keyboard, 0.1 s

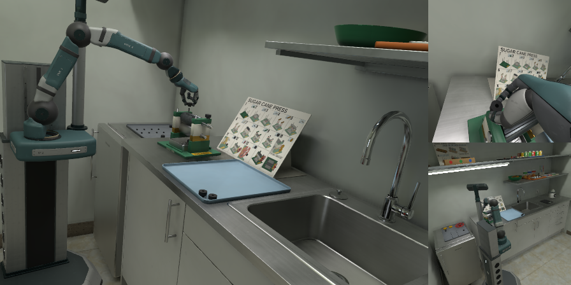R -86 251 1668, 5 92 39, 99 -1 -11, 10, tips 15 29 124, 15 65 125, 7 45 63. Base. Camera 1371, 3 25 97, 99 -12 0

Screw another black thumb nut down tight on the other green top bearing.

> f2 x10
